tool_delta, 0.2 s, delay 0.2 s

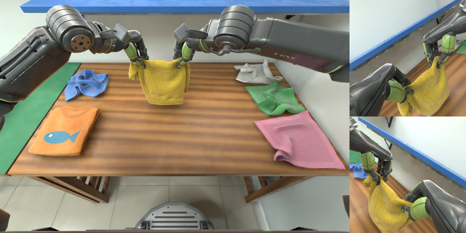R 12 274 447, -29 93 20, -33 -30 89, 2, tips 16 34 125, 22 52 126, 1 51 126, -13 48 122, -28 49 109. L -101 276 447, 29 94 20, -32 29 -90, 2, tips 15 -36 125, 21 -54 127, 3 -53 126, -13 -48 122, -28 -49 110. Base. Head 0 52. Camera 494, 0 78 62, 100 0 0

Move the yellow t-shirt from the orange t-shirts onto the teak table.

R482528523498500500498t506544476i496472486m503489493r500499500l501501500 L483471523502500500498t506456475i498527487m502513493r500501500l500500500 B500500500 E501500
